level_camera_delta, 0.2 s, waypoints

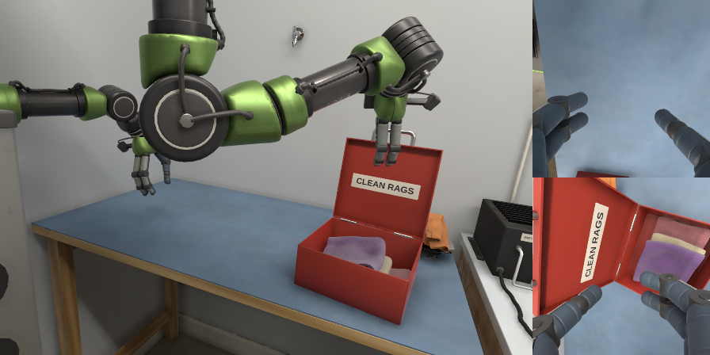R 249 101 666, 15 91 39, -12 41 -91, 40, tips 0 -29 146, 12 28 146, -12 28 146. L -278 260 844, 23 97 1, 28 -7 96, 70, tips 0 44 145, 12 -43 147, -12 -42 146. Base. Camera 397, 2 25 97, 100 -7 0

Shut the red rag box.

R507473515506514502499t500500500i500500500m500499500 L500500500500500500501t500500500i500500500m500500500 B500500500
